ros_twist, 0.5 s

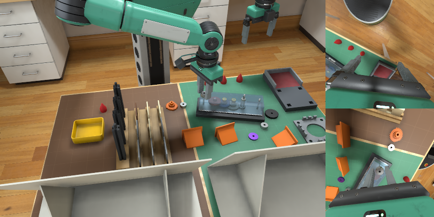R 566 -86 79, 0 0 -100, -100 -10 0, 31. L 451 218 153, 0 0 -100, 0 100 0, 110. Camera 1158 -494 673, -67 29 -68, 43 90 -5

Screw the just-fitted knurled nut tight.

right_twist: {linear: {x: -0.001, y: 0.001, z: 0.000}, angular: {x: 0.00, y: 0.00, z: 1.69}}
right_gripper: {position: 0.048}
left_twist: {linear: {x: 0.000, y: 0.000, z: 0.000}, angular: {x: 0.00, y: 0.00, z: 0.00}}
left_gripper: {position: 0.110}
